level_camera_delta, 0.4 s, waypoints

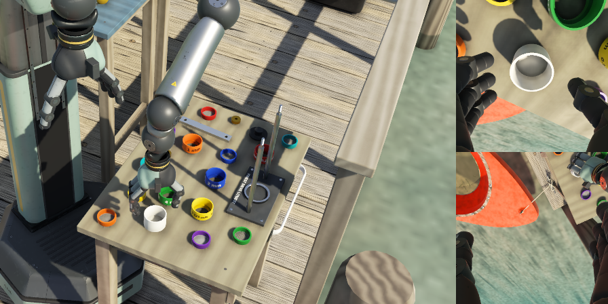R -187 812 928, 0 100 0, 72 0 69, 126, tips 0 -75 145, 23 74 147, 0 74 147, -23 74 147. L -42 1258 1084, 1 100 0, 99 -1 13, 79, tips 0 49 145, 23 -48 147, 0 -48 147, -23 -48 147. Base. Camera 1334, 8 70 71, 99 -11 0

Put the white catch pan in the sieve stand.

R500500500500500500500 L500503499500497500501t500500500i500500500m500500500r500500500 B500500500
